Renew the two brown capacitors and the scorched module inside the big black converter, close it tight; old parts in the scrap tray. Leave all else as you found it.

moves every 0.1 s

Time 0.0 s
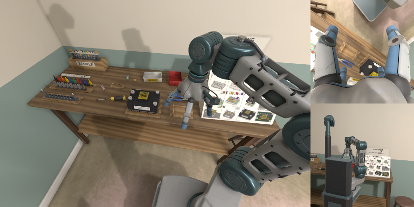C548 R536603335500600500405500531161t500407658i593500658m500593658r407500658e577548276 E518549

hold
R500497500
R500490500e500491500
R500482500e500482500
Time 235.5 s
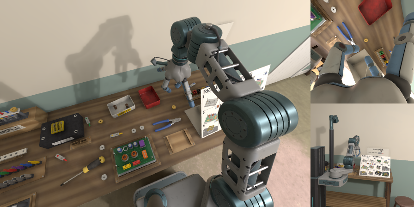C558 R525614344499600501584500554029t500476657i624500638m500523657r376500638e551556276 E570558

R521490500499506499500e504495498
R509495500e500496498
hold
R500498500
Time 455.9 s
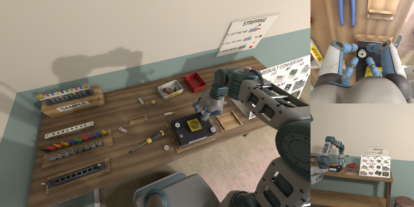C558 R566646327500600500462500407042t500470657i530500657m500530657r470500657e573554261 E570558

R500502500500497500500
R500502500500497500500t500504500i495500500
Rt500504500i495500500m500495500r504500500
Rt500504500i495500500m500495500r504500500
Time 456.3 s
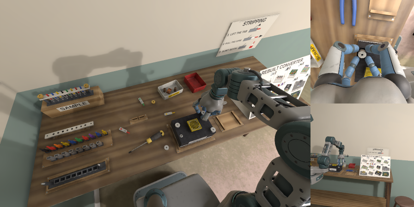C558 R566647327500600500466500406033t500474657i525500657m500526657r474500657e573554261 E570558

R500500500500504500500t500504500i495500500r504500500
R500500500500525500500t500505500i495500500m500495500r504500500
R500500500500548500500t500504500i495500500m500495500r504500500
R500500500500560500500t500505500i500500499m500495500r504500500
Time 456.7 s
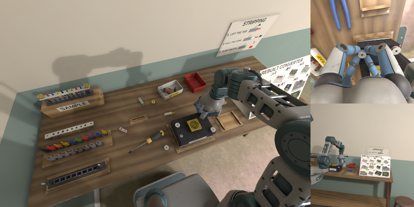C558 R566647327500600500436500423022t500480658i520500658m500520658r479500657e573553262 E570558

R500500500500562500500t500499500i500500499m500501500r501500500
R499500500500563500500t500509496i485500493m500486493r513500494
R500500499500563500500t500518490i471500484m500473483r525500485
R500500500500562500500t500524485i463500475m500464475r534500477
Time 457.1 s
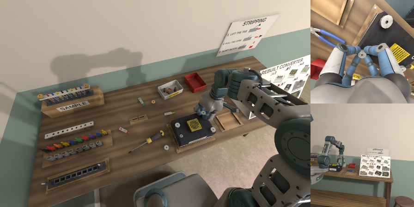C558 R566647327500600500400500491020t500481657i519500657m500519657r481500657e572552262 E570558

R500499500500562500500i465500476m500465476
R500499500500563500500
R500499500500563500500t500522487
R500499500500562500500
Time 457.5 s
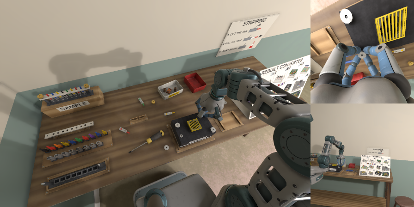C558 R566647327500600500439500579018t500482656i518500657m500518657r481500656e570551262 E570558

R500499500500562500500e499500500
R500499500500563500500
R500499500500563500500
R500499500500563500500
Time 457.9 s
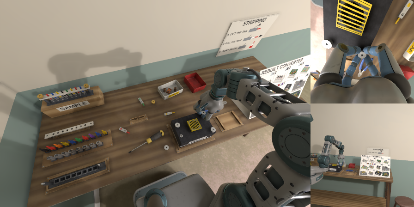C558 R566647327500600500524500597018t500482656i518500657m500518657r481500656e569551262 E570558

R500499500500562500500
R500499500500562500500
R500499499500562500500
R500499499500563500500
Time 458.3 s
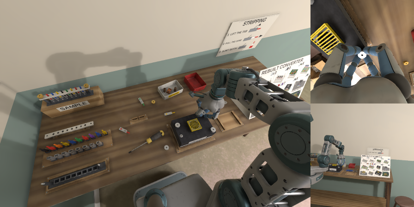C558 R566647327500600500591500542018t500482656i518500657m500518657r481500656e567550263 E570558

R500499499500563500500
R500499499500562500500
R500499499500562500500
R500499499500563500500
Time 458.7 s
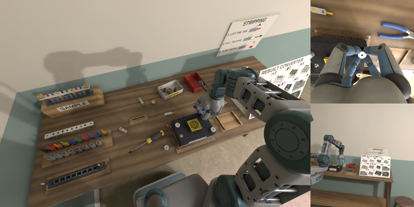C558 R566647327500600500589500455018t500482656i518500657m500518657r481500656e565549263 E570558

R500499499500563500500
R500498499500562500500
R499498499500558500500
R499499499500538500500
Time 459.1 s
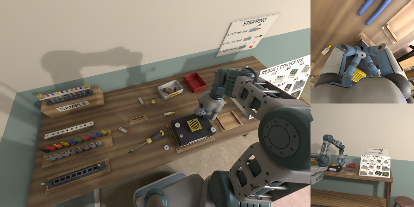C558 R566647327500600500522500402018t500482656i518500657m500518657r481500656e561548263 E570558

hold
hold
hold
R500498500500501500500t500511494i481500490m500481490r518500490
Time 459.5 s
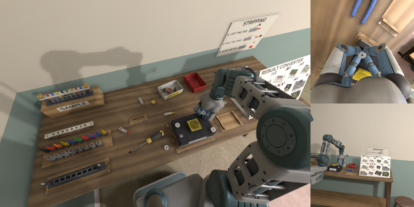C558 R566647327500600500509500400018t500482656i518500657m500518657r481500656e561548264 E570558

R500498500500499500500t500499500i499500500m500499500r499500500
R500498500500478500500t500498500i502500500m500502500r498500500
R500498500500453500500t500496500i504500500m500504500r496500500
R500499500500440500500t500494500i507500499m500507499r494500500
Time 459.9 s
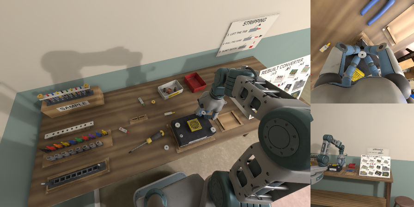C558 R566647327500600499549499413025t500478657i522500658m500522657r478500657e562549264 E570558

R500500500500438500500t500493500i508500499m500508499r493500500
R500500500500437500500t500496501i506500500m500505500r496500501
R500500500500437501500i502500500
R500500499500438501500
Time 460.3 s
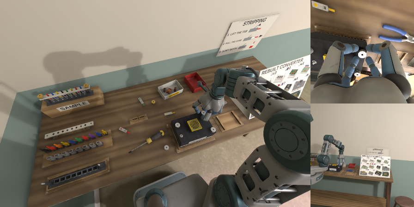C558 R566647328500600500599500484037t500473658i528500657m500528657r473500658e565549263 E570558

R500500500500438500500
R500500500500438500500
R500500500500437500500
R500500500500437501500
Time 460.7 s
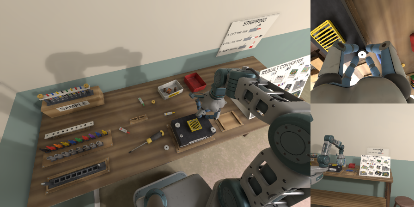C558 R566647328500600500574500567036t500473658i527500657m500528657r473500658e567550263 E570558

R500500500500438500500
R500500499500438500500
R500499500500438500500
R501499500500438500500
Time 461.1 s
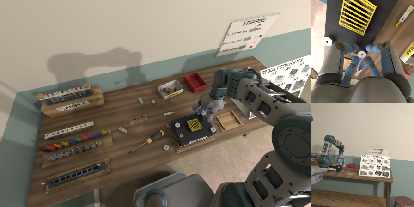C558 R566647328500600500494500600036t500473658i527500657m500528657r473500658e569551262 E570558

R501500500500438500500
R500500500500438500500
R499500499500437500500
R500500500500437500500
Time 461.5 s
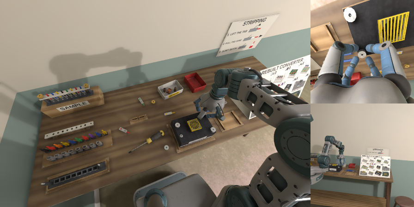C558 R566647327500600500418500557036t500473658i527500657m500528657r473500658e571552262 E570558

R500500500500438500500
R500500500500438500500
R500500500500438500500
R500500499500438500500
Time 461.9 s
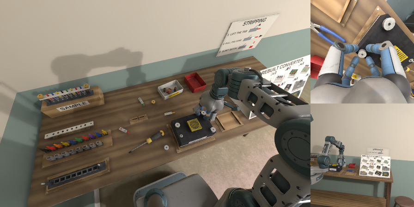C558 R566647327500600500404499472036t500473658i527500657m500528657r473500658e572553262 E570558

R500500499500437500500
R500499500501437500500
R500500500501442500500
R500500500500463500500
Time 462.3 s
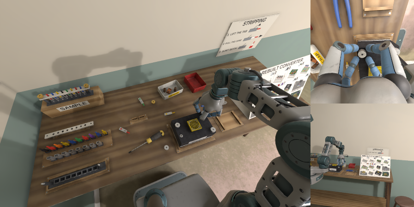C558 R566647327500600500457500410036t500473658i527500657m500528657r473500658e573553261 E570558

R500500500500485500500
hold
hold
R500500500500499500500t500505500i496500501m500496501r506500500
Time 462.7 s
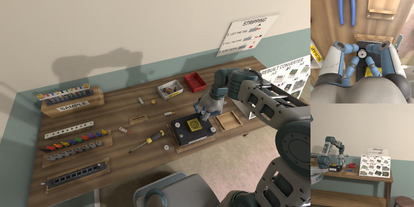C558 R566647327500600500463500407036t500473658i527500657m500528657r473500658e573554261 E570558

R500501500500497500500m500496501
Rt500505500i496500500m500495500r506500500
Rt500506500i494500500m500494500r506500500
Rt500505500i494500500m500494500r506500500
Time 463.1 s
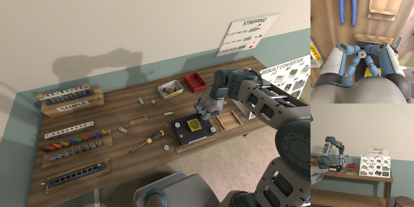C558 R566647327500600500465500406025t500479658i523500658m500523658r479500658e573554261 E570558

R500500500500504500500t500501500m500494500r506500500
R500500500500525500500i499500499m500497499r501500499
R501500500500548500500t500511495i485500493m500486493r515500492
R501500500500560500500t500521489i472500483m500474483r528500482
